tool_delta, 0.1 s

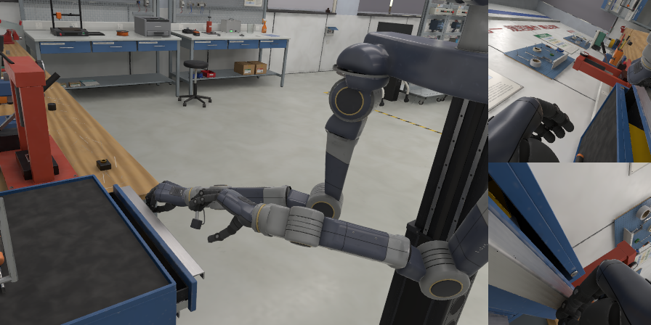R -234 666 1084, -58 73 37, -80 -60 -8, 0, tips 13 38 124, 21 46 124, 4 50 125, -12 51 122, -28 53 109. L -44 495 765, -73 67 13, 45 61 -66, 60, tips 15 -9 125, 21 -84 126, 4 -84 125, -12 -85 122, -28 -87 109. Camera 729, 3 41 91, 100 -8 0

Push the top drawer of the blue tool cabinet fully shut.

R523523509499500500501t501505499i501505501m500500500r500500500l500500500 L499500501500500500500t500500500i500500500m500500500r500500500l500500500
